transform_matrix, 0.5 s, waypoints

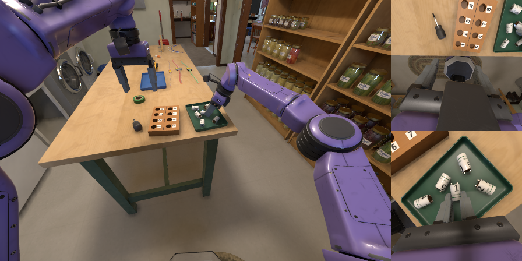R 680 -89 24, 15 41 -90, 94 -33 0, 19. L 568 153 209, 0 -1 -100, 1 -100 1, 79. Camera 133 -4 411, 74 -3 -68, -5 -100 0
right matrix: 0.301 0.942 0.147 0.680 0.848 -0.335 0.412 -0.089 0.437 0.001 -0.899 0.024; gripper: 0.019
left matrix: 1.000 0.005 0.000 0.568 0.005 -1.000 -0.010 0.153 0.000 0.010 -1.000 0.209; gripper: 0.079

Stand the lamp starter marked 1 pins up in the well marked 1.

right matrix: 0.280 0.945 0.169 0.671 0.803 -0.327 0.498 -0.079 0.526 -0.004 -0.851 0.074; gripper: 0.000
left matrix: 0.989 0.147 -0.021 0.582 0.139 -0.966 -0.217 0.147 -0.053 0.212 -0.976 0.189; gripper: 0.040
